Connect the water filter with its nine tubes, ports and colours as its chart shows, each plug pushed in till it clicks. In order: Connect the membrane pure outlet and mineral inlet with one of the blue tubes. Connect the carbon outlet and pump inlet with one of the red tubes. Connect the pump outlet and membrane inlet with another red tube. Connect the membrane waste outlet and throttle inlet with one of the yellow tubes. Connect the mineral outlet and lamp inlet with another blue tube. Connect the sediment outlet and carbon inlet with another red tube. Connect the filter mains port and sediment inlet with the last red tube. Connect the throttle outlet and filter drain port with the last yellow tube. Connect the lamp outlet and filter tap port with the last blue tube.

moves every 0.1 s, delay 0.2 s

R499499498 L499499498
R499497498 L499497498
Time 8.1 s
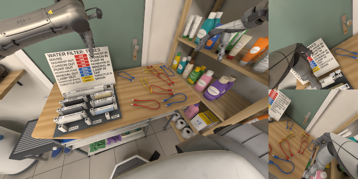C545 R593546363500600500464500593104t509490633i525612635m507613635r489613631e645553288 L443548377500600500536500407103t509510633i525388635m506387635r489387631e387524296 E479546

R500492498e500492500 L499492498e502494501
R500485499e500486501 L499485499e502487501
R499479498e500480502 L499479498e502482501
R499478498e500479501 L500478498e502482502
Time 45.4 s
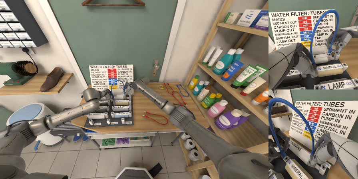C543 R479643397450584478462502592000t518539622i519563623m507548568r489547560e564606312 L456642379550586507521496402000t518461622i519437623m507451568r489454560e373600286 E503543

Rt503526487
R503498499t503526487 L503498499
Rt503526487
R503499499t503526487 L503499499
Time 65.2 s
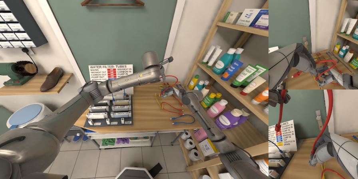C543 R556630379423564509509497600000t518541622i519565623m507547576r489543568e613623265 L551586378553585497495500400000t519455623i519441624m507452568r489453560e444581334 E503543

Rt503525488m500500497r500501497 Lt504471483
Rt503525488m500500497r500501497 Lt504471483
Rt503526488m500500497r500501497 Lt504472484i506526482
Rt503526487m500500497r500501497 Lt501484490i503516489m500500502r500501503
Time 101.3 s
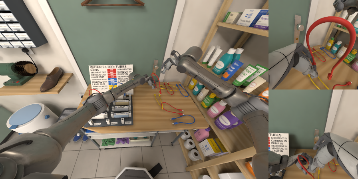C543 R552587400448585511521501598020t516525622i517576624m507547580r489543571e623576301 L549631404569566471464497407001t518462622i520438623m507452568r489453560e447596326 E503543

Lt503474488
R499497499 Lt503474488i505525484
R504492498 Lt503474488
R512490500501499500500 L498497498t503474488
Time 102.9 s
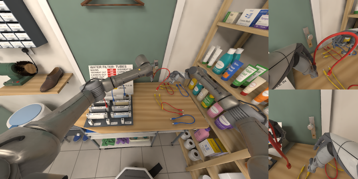C543 R577623412433574496492499600020t516525622i517576624m507547580r489543571e619587299 L539611408534593487484493402001t518462622i519439623m507452568r489453560e447577334 E503543

R498510498501499500500 Lt503474487
Lt503474487
R499498498 Lt503474487
Lt503474487
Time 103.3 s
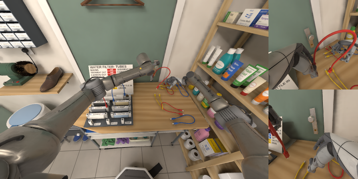C543 R575635411431572494488497599020t516525622i517576624m507547580r489543571e613592301 L539610408531594489486493401001t518462622i519438623m507452568r489453560e448576335 E503543

Lt503474487
Lt503474487
Lt503474487
Lt503474487
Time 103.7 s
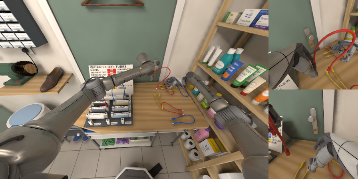C543 R575635411431572494488497599020t516525622i517576624m507547580r489543571e613592301 L539610408531594489486493401001t518462622i519438623m507452568r489453560e448576335 E503543

Lt503474487
Lt503474487
Lt503474487
Lt503474487
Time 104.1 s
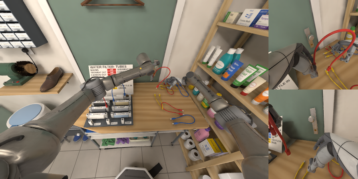C543 R575635411431572494488497599020t516525622i517576624m507547580r489543571e613592301 L539610408531594489486493401001t518462622i519438623m507452568r489453560e448576335 E503543

R495498499501497500500 Lt503474487
R491497498503492499500 Lt503474487
R485495498506487498500 Lt503474487
R481493498507483498500 Lt503474487
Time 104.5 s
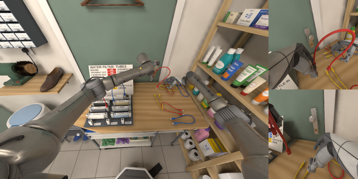C543 R574635412431572493485496599020t516525622i517576624m507547580r489543571e613592302 L539610408531594489486493401001t518462622i519438623m507452568r489453560e448576335 E503543

R478492497508481498500 Lt503474487
R476492495508480499500 Lt503474487
R474492492507481499500 Lt503474487
R471491488505484499500 Lt503474487
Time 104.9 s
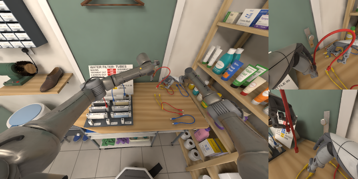C543 R567633411436576484461486591020t516525622i517576624m507547580r489543571e606589308 L539610408531594489486493401001t518462622i519438623m507452568r489453560e448576335 E503543

R474492485503490500500 Lt503474487
R480493485501496500500e504505496 Lt503474487
R486495487500499500500 Lt503474487
R490496491 Lt503474487
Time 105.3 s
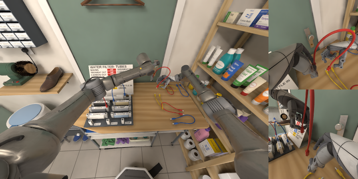C543 R557630406441577477444481581020t516525622i517576624m507547580r489543571e601588311 L539610408531594489486493401001t518462622i519438623m507452568r489453560e448576334 E503543

R494498495 Lt503474487
Lt503474487
Lt503474487
Lt503474487
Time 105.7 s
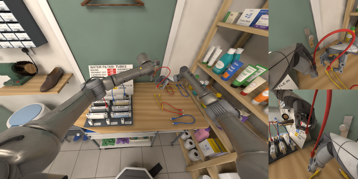C543 R553629404441577477444481580020t516525622i517576624m507547580r489543571e604590309 L539610408531594489486493401001t518462622i519438623m507452568r489453560e448576335 E503543

Lt503474487
Lt503474487
R499498498 Lt503474487
Lt503474487
Lt503474487
Lt503474487
Lt503474487
Lt503474487
Rt500503500i500497500 Lt503474487
Rt501505500i501495500 Lt503474487
Ri501495500 Lt503474487
Rt501504500i501495500 Lt503474487
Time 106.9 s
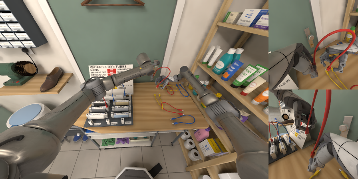C543 R553629403441577477444481580018t516527622i517574624m507547580r489543571e604590309 L539610408531594489486493401001t518462622i519438623m507452568r489453560e448576335 E503543

R499498498t501504500i501495500 Lt503474487
Rt501504500i500495500 Lt503474487
Rt501504500i500495500 Lt503474487
R499499498t501504500i500495500 Lt503474487
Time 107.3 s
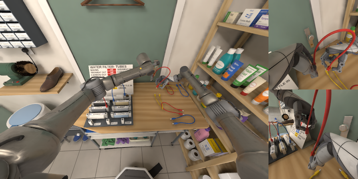C543 R554629403441577477444481580009t517532622i519568624m507547580r489543571e604590308 L539610408531594489486493401001t518462622i519438623m507452568r489453560e448576335 E503543

Rt501504500i501495500 Lt503474487
Rt501504500i501495500 Lt503474487
Rt501508497i502491495m500500499r500500499 Lt503474487
Rt501518493i503482489m500500497r500500497 Lt503474487
